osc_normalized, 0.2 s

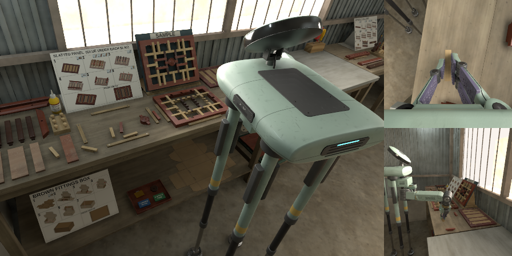R 582 -368 59, -15 39 -91, 93 36 0, 13. Base. Camera -547 612 861, 70 -34 -63, -35 -93 11

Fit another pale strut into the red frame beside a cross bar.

[0.029, 0.213, 0.135, -0.003, -0.002, -0.034, 1.00, 0.000, 0.000, 0.000]
